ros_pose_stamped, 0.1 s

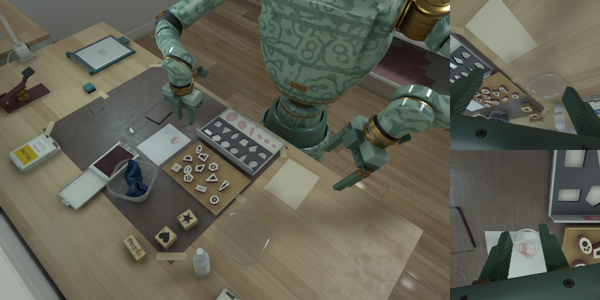R 435 -264 58, 1 0 -100, -2 100 0, 34. L 467 196 177, 21 -36 -91, 86 50 0, 100. Base. Camera 943 159 753, -53 -29 -80, -50 87 2
right_pose: {position: {x: 0.4348, y: -0.2642, z: 0.0581}, orientation: {x: -0.009, y: 1.000, z: 0.000, w: 0.004}}
right_gripper: {position: 0.0341}
left_pose: {position: {x: 0.4669, y: 0.1961, z: 0.1769}, orientation: {x: 0.488, y: 0.847, z: -0.105, w: 0.183}}
left_gripper: {position: 0.1002}
base: {forward: 0.0000, left: 0.0000, turn_left: 0.000}

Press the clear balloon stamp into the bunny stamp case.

right_pose: {position: {x: 0.4346, y: -0.2640, z: 0.0584}, orientation: {x: -0.009, y: 1.000, z: 0.000, w: 0.004}}
right_gripper: {position: 0.0250}
left_pose: {position: {x: 0.4668, y: 0.1961, z: 0.1769}, orientation: {x: 0.488, y: 0.847, z: -0.105, w: 0.183}}
base: {forward: -0.0023, left: 0.0372, turn_left: 0.029}
